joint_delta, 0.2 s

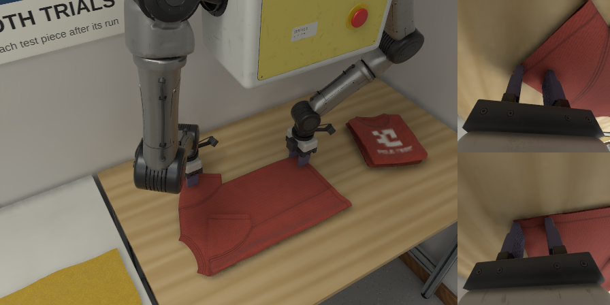R joints 12 38 -87 87 18 -50 -16, 172 -221 15, 0 0 -100, -100 -2 0, 36. L joints -7 10 -34 76 5 -65 -55, 262 133 14, 0 0 -100, -100 -3 0, 34. Torso joints 666. Base. Camera -585 457 998, 63 -35 -70, -48 -88 0

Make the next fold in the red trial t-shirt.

R499498500495499503500497 L501500500496500503500500 B500500500
